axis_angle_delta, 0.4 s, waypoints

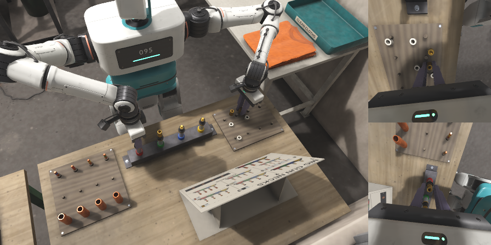R 369 -123 130, 0 0 -100, -100 -9 0, 30. L 321 364 16, 0 1 -100, -99 -16 0, 18. Base. Camera 831 -149 991, -47 22 -85, 37 93 3

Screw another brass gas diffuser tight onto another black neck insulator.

right position: 0.0 0.0 0.8; rotation: 0.66 0.00 0.75 0.2
left position: 0.0 0.0 0.6; rotation: -0.84 0.54 -0.03 0.5; gripper: 0.0
base: 0.0 0.0 0.0
